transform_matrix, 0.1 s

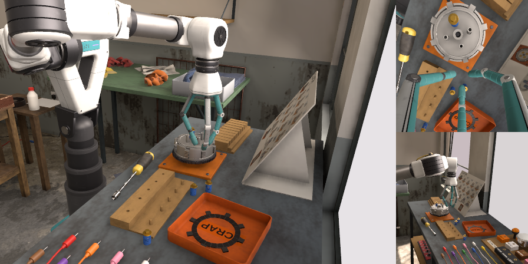R 547 -83 112, 0 0 -100, 100 5 0, 30, tips 0 -21 199, 19 11 199, -18 10 199. Base. Camera 848 -803 482, -37 84 -40, 91 42 4
matrix: -0.050 0.999 0.000 0.547 0.999 0.050 0.004 -0.083 0.004 0.000 -1.000 0.112; gripper: 0.030; thumb: 0.000 -0.021 0.199; index: 0.019 0.011 0.199; middle: -0.018 0.010 0.199
base: 0.000 0.000 0.000

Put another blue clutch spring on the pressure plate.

matrix: -0.641 0.768 0.005 0.575 0.768 0.641 0.003 -0.118 -0.001 0.006 -1.000 0.077; thumb: 0.000 -0.022 0.199; middle: -0.019 0.010 0.199
